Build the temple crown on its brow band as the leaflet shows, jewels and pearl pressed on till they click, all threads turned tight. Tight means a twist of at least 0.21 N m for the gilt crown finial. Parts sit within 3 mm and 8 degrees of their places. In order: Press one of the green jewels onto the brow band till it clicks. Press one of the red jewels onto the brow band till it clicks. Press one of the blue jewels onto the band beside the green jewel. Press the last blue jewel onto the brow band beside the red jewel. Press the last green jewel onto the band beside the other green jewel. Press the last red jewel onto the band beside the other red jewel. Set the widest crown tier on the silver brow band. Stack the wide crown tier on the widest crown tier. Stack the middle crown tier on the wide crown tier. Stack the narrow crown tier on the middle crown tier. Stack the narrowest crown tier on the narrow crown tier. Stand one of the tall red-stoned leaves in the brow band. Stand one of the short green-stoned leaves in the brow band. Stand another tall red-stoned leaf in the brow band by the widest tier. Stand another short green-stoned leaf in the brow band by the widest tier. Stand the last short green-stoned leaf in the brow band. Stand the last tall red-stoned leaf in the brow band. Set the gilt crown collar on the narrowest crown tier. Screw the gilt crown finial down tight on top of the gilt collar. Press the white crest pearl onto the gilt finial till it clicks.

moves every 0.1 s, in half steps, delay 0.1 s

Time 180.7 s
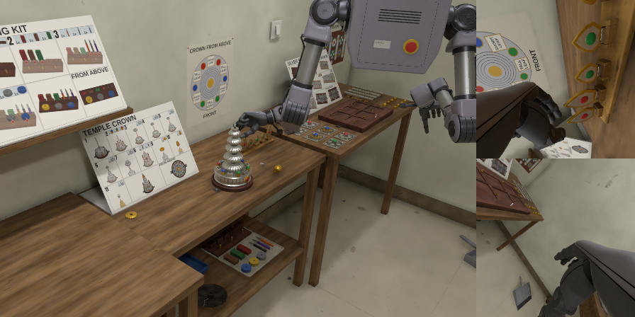C527 R710671699539592507543475587096t515488623i526605624m505606625r484606622l460602603e691632592 L509692693438541433574502433018t515470624i522437625m505436625r489460566l473462559e557641635

hold
L499512497500498500500
L499524497
L501530498
L503530499500498500500
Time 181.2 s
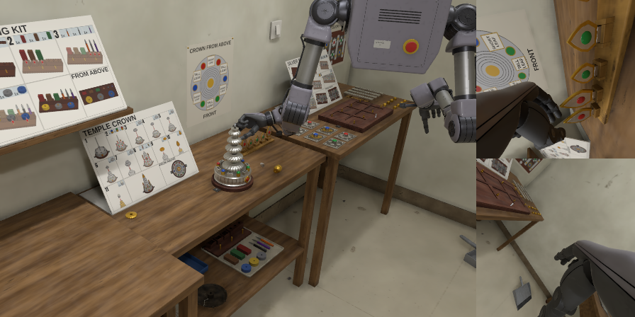C527 R709671699539592507543475587096t515488623i526605624m505606625r484606622l460602603e691632592 L509695692439540432575502434018t515470624i522437625m505436625r489460566l473462559e558641636

L500524500
L500520500
L500514500
L500510500
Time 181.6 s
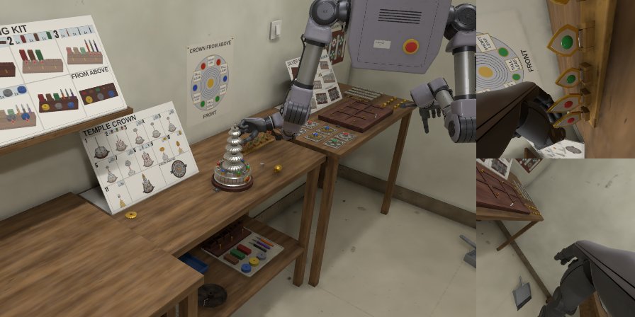C527 R709671699539592507543475587096t515488623i526605624m505606625r484606622l460602603e691632592 L509700692439540431576503435018t515470624i522437625m505436625r489460566l473462559e559642638

hold
hold
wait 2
Lt500498500i500502500m500502500
Lt500495500i500505500m500505500
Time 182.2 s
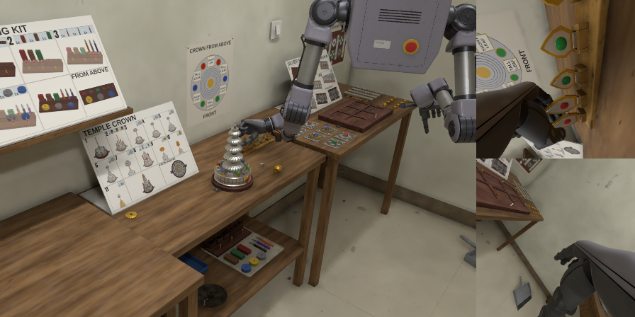C527 R710671699539592507543475587096t515488623i526605624m505606625r484606622l460602603e691632592 L509701692439540431576502435018t515470624i522437625m505436625r489460566l473462559e559642639

Lt500495500m500505500
Lt500495500i500505500m500506500
Lt500495500i500505500m500506500
Lt500495500i500505500m500506500
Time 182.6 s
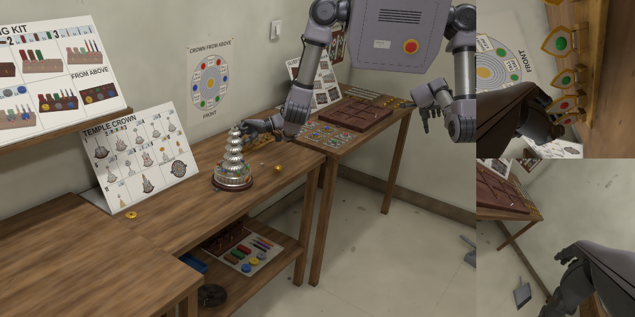C527 R710671699539592507543475587096t515488623i526605624m505606625r484606622l460602603e691632592 L509701692439540431576502435006t515464625i521442625m505443626r489460566l473462559e559642639

Lt500495500i499506500m500506500
Lt500498499i500501499m500501499
Lt501493498i500502499m500502498r500500499l500500499
Lt501489496i500504498m500504497r500500497l500500497
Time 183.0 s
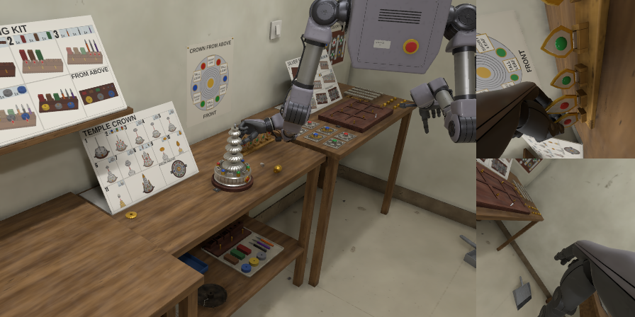C527 R710671699539592507543475587096t515488623i526605624m505606625r484606622l460602603e691632592 L509701692439540431576502435001t515462625i521446626m505446626r489460566l473462559e559642639

L500496500
L500474500t501490496i500506498m500506497r500500497
L504452495r500500497l500500498
L521438472t501490497l500500498
